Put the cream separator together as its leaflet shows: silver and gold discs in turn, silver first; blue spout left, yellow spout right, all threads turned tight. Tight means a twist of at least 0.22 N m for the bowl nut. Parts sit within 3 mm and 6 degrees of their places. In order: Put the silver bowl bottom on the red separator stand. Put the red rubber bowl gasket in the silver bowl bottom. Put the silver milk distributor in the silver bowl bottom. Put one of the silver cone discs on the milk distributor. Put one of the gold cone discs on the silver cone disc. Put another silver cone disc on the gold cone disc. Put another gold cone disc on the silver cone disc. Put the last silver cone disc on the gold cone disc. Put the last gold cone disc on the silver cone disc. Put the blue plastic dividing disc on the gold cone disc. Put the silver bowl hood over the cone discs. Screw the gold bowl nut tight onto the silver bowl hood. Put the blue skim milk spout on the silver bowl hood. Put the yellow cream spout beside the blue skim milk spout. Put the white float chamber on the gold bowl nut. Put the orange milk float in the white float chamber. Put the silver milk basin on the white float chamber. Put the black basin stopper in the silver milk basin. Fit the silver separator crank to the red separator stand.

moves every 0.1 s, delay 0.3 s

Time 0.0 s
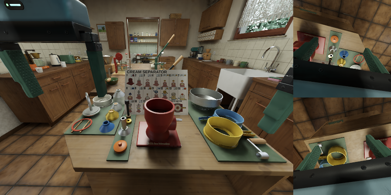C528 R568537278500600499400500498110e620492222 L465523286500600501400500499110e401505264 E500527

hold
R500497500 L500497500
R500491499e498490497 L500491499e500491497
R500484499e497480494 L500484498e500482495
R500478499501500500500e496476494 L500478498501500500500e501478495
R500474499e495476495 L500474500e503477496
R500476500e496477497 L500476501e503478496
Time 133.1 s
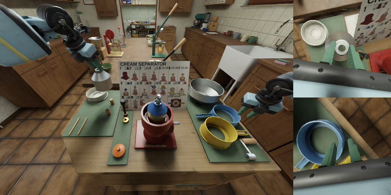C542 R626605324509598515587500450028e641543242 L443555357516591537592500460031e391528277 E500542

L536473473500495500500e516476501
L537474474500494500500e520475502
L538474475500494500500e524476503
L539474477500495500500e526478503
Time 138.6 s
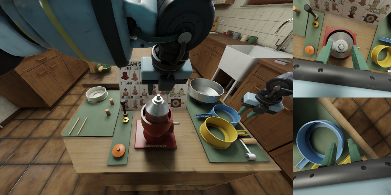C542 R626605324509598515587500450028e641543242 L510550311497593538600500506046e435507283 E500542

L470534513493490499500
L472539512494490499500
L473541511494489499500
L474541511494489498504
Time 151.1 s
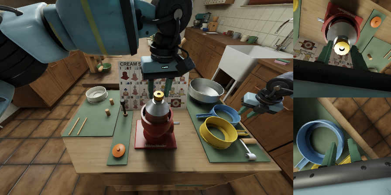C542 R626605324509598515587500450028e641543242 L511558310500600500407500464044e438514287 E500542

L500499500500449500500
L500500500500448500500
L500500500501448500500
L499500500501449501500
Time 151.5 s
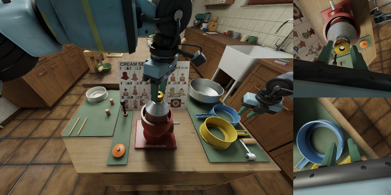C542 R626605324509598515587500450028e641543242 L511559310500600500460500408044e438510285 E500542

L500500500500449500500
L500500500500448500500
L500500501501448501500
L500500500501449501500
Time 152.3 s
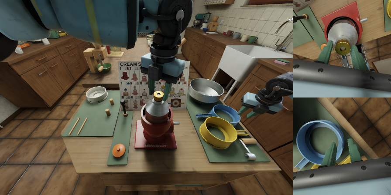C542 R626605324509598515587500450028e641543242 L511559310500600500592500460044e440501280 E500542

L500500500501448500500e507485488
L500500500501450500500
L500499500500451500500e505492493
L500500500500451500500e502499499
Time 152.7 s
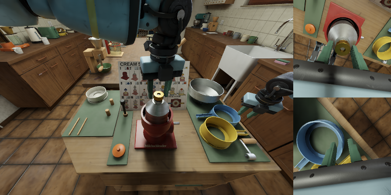C542 R626605324509598515587500450028e641543242 L511559310500600500593500537044e443495275 E500542

L500500500500452501500
L500500500500468501500
L500499500501488500500
L500500500
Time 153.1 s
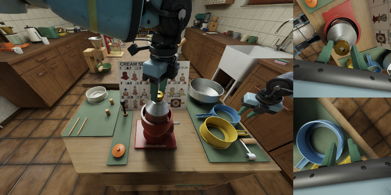C542 R626605324509598515587500450028e641543242 L511558310500600500544501590044e444492273 E500542

L500500500500500500500
L500500500499500500460
L500500500500500500460
L500500500500500500464
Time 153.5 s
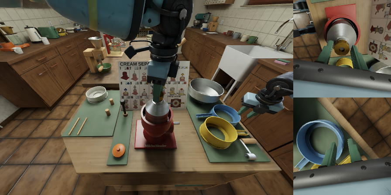C542 R626605324509598515587500450028e641543242 L511558310500600500533500594044e445491272 E500542

hold
L500500500500502500500
L500501500500519500500e490516515
L500501500499540500500e484528524
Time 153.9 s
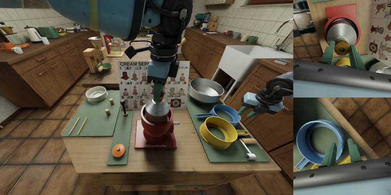C542 R626605324509598515587500450028e641543242 L511558310500600500533500594035e445491272 E500542

L500501500499550500500
L500501499499553500500
L500501499499554500500
L499501499498553500500
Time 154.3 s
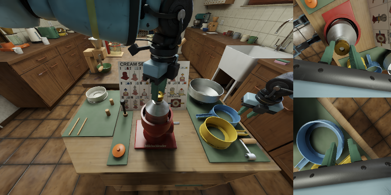C542 R626605324509598515587500450028e641543242 L511559310500600500574500567035e441499279 E500542

L499501499498553500500
L499501499499553500500
L499501499499553501500
L499501499499554501500e500510505
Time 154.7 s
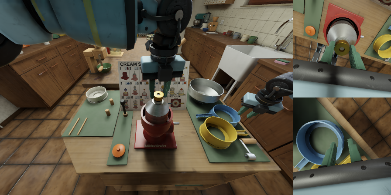C542 R626605324509598515587500450028e641543242 L511559310500600500600500493035e439506283 E500542

L499501499499553500500
L499501499499551500500e500504502
L499501499499551500500
L499501499499553500500
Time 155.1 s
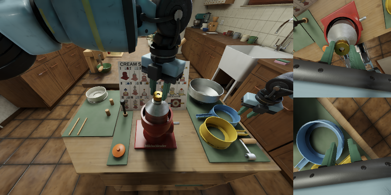C542 R626605324509598515587500450028e641543242 L511559310500600500564500423035e438511286 E500542

L499501499499553500500
L499501500499553500500
L499501500498553500500
L499501500498553501500e502508503
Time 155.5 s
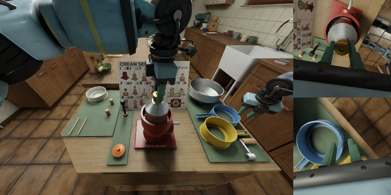C542 R626605324509598515587500450028e641543242 L511559310500600501490501401035e438514287 E500542

L500501500499553501500
L499501500499553500500
L499501499499554500500
L499501500499554501500
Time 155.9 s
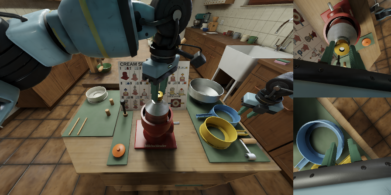C542 R626605324509598515587500450028e641543242 L511559310500600501421501439035e438518289 E500542

L500501500499553501500e504506502
L500501500499553501500e502497499
L499501500499553501500e499495498
L499501500499552500500
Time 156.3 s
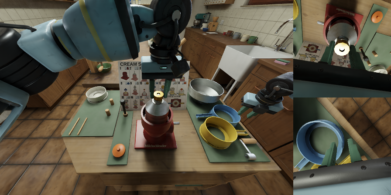C542 R626605324509598515587500450028e641543242 L511559310501600500401500515035e438522290 E500542

L500501500499537500500
L500501500500516500500
hold
hold
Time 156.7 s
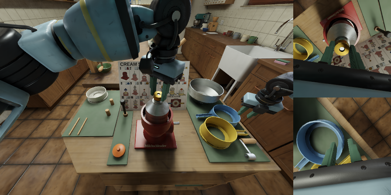C542 R626605324509598515587500450028e641543242 L511559310500600500435500576035e439522290 E500542

L500501501500500500510
L500501501500500500509
hold
hold
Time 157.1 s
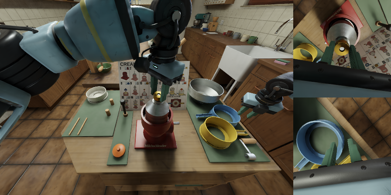C542 R626605324509598515587500450028e641543242 L511559310500600500438500578042e439522290 E500542

L500499499500499500500
L500499500500484500500
L500500500500463500500
L500500500500452500500e499491497
L500500500500449500500
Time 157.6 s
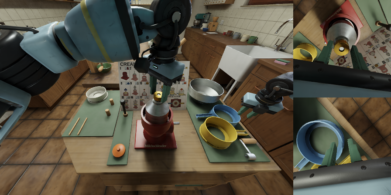C542 R626605324509598515587500450028e641543242 L511559310500600500435500576044e439522290 E500542

L500499500501448501500
L500499500501449501500
L500500500501449500500
L500501500500448500500e498490496
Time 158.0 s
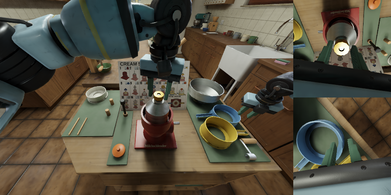C542 R626605324509598515587500450028e641543242 L511559310500600500401500514044e438518289 E500542

L500500500500448500500
L500500500501449500500
L500500500501449500500
L500500500500448500500e500488494
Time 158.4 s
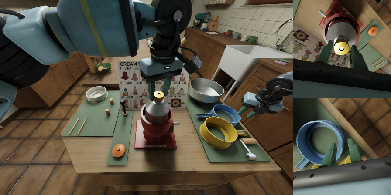C542 R626605324509598515587500450028e641543242 L511559310500600500420499440044e438514287 E500542

L500499501501448500500
L500499500501449501500
L500500500500449500500
L500500500501448500500
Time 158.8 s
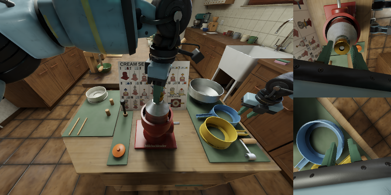C542 R626605324509598515587500450028e641543242 L511559310500600500487500401044e438509285 E500542

L500500500501448500500e502487493
L500500500501449500500
L500500500500449500500
L500500500500449500500e505486491
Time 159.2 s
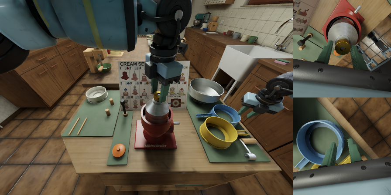C542 R626605324509598515587500450028e641543242 L511559310500600500561500420044e439505282 E500542

L500500500500449501500
L500500500501448501500
L500500500501448500500
L500499500501449500500
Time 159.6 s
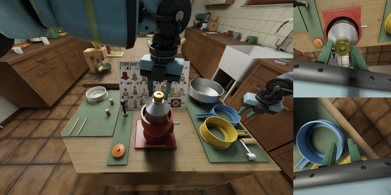C542 R626605324509598515587500450028e641543242 L511559310500600500599500486044e441499279 E500542

L500499500500450500500
L500500500500450500500e504492493
L499500500500450500500
L500500500501450501500
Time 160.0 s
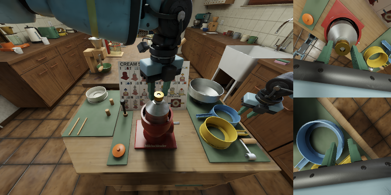C542 R626605324509598515587500450028e641543242 L511559310500600500580500560044e443494275 E500542

L500500500501463501500
L500500500500483500500
L500500500
hold
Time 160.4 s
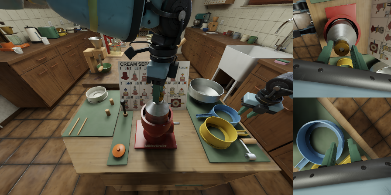C542 R626605324509598515587500450028e641543242 L511559310499600500519500598044e446490271 E500542

L500500500500501500460
L500500500500500500460
L500500500500500500465
hold
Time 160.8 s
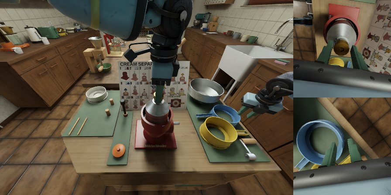C542 R626605324509598515587500450028e641543242 L511559310500600500511500599042e446490271 E500542

hold
L500500500500514500500e491512512
L500501499499535500500e481530527
L500500500499547499500e482533527
L500500500499551499500
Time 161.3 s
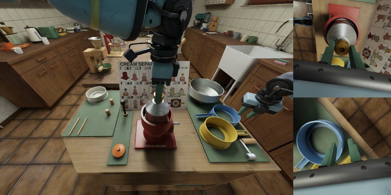C542 R626605324509598515587500450028e641543242 L511559310500600500514500599035e445492273 E500542

L500500499499552500500
L500500499499551500500
L500500499498551500500
L499501499499551500500
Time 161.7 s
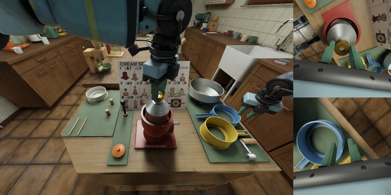C542 R626605324509598515587500450028e641543242 L511559310500600501575499567035e439503281 E500542

L499501499499551501500
L499501499499552501500
L499501499499552501500e500508504
L499501499499551500500e500504502
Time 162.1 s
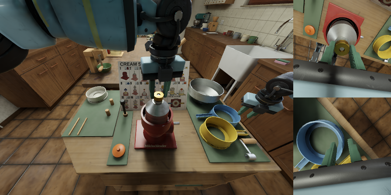C542 R626605324509598515587500450028e641543242 L511559310501600501600499495035e438509284 E500542

L499501499499551500500
L498501499499551501500
L498501499499551501500
L498501499499551500500
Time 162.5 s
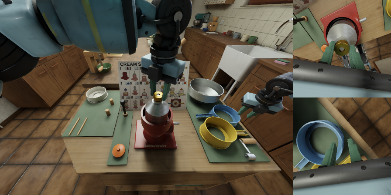C542 R626605324509598515587500450028e641543242 L511559310501600500567500426035e438512286 E500542

L499501499499552500500e500507503
L499501500499552500500
L499501500499551500500
L499501500498551500500
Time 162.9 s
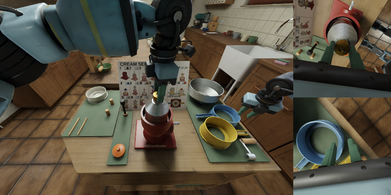C542 R626605324509598515587500450028e641543242 L511559310500600501496501400035e438516288 E500542

L499501500498551501500
L499501500499551501500
L499501500499551500500e501503501
L499501500499552500500e500494498
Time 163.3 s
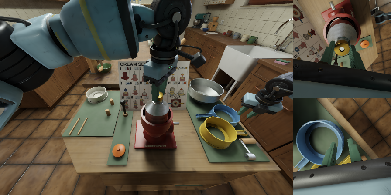C542 R626605324509598515587500450028e641543242 L511559310501600500427501432035e438521290 E500542

L499501500499552501500
L499501500499551501500
L500501500499551501500
L500501500500551500500e503505502
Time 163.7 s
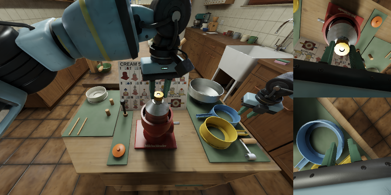C542 R626605324509598515587500450028e641543242 L511559310501600500400501504035e438520290 E500542

L500501500500538500500
L500501500500517500500
hold
hold
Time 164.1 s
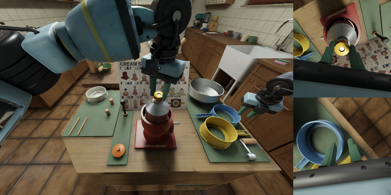C542 R626605324509598515587500450028e641543242 L511559310500600500429500571035e439523290 E500542

L500501501500500500510
hold
hold
hold
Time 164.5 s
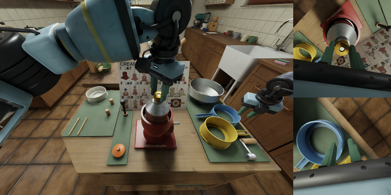C542 R626605324509598515587500450028e641543242 L511559310500600500435500576035e439523290 E500542

L501499499500495500500
L501499499500476500500e499487496
L500500500500457500500e498481494
L499500501501449500500
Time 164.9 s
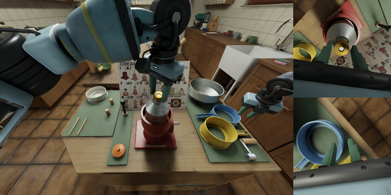C542 R626605324509598515587500450028e641543242 L511559310500600500435500576045e439523290 E500542

L499500500501449500500
L500499500500449500500
L500500500500448500500e500489496
L500500500500448500500
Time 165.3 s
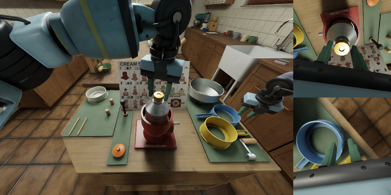C542 R626605324509598515587500450028e641543242 L511559310500600500403500523045e438517288 E500542

L500500500501449500500
L500500501501449501500
L500500500500448500500
L500500500500448500500
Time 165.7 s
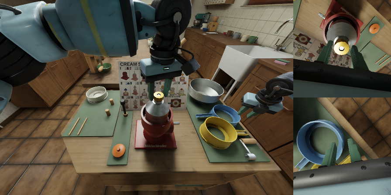C542 R626605324509598515587500450028e641543242 L511559310500600500415500447045e438513287 E500542

L500500500501449500500
L500500500501449500500
L500500499500449500500
L500499500500448500500e502487493
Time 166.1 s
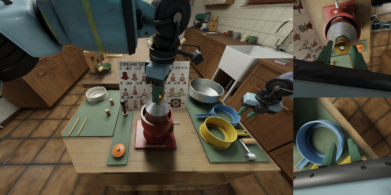C542 R626605324509598515587500450028e641543242 L511560310500600500477500403045e438510285 E500542

L500500500501448501500
L500500500501449501500
L500500500500449500500
L499500501501448500500e504486491
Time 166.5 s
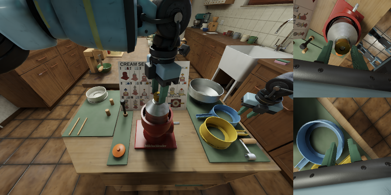C542 R626605324509598515587500450028e641543242 L511559310500600500553500415045e439504282 E500542

L500500500501448500500
L500499500500449500500
L500500500500449500500
L500500500501449501500e508486488
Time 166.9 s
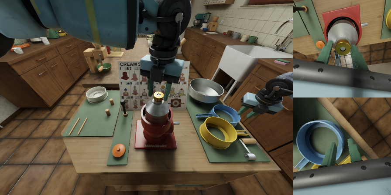C542 R626605324509598515587500450028e641543242 L511560310500600500597500478045e441499278 E500542

L500500500501449501500
L500499500501449500500e503495496
L500499500500450500500
L499500501500450500500
